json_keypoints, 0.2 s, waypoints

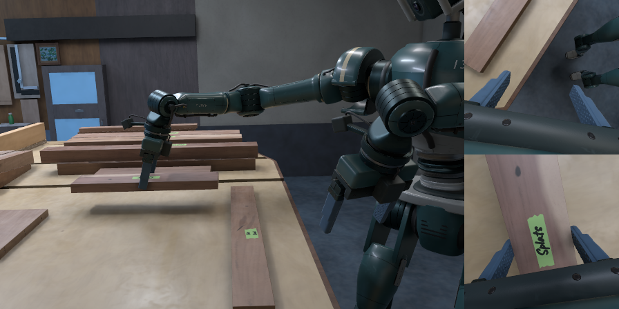R 505 -576 76, 19 -18 -96, -71 -71 -1, 85. L 521 38 134, -17 -39 -90, -91 41 -1, 94. Camera 1103 345 398, -69 -69 -24, -70 71 -2
{"right": {"points": [482.2, -554.3, 191.3, 542.3, -539.5, 75.9, 468.2, -613.3, 75.3]}, "left": {"points": [541.4, 85.3, 242.9, 469.2, 61.6, 134.0, 573.0, 15.0, 134.7]}}

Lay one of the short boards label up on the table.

{"right": {"points": [516.2, -509.8, 181.2, 573.0, -498.2, 66.0, 506.1, -565.3, 65.2]}, "left": {"points": [541.1, 85.7, 243.1, 468.9, 61.9, 134.2, 572.8, 15.3, 135.0]}}
